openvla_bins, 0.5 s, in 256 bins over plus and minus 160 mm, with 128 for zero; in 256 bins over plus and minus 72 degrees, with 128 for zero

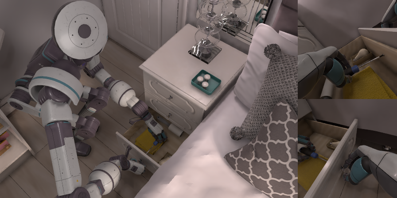R -73 403 1949, -3 -2 100, 79 61 4, 19, tips 22 39 153, 35 77 155, 9 80 154. L 65 263 2036, 22 68 69, -75 -34 57, 25, tips 21 -34 153, 33 -78 155, 9 -80 154. Base. Camera 2018, -3 -57 -82

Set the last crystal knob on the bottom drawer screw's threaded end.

127 130 130 139 154 114 101 128 115 128 127 140 128 128 139 128 128 128 128 128 128 128 22 128 128 128 128 128 128 128 128 128 128 128 128
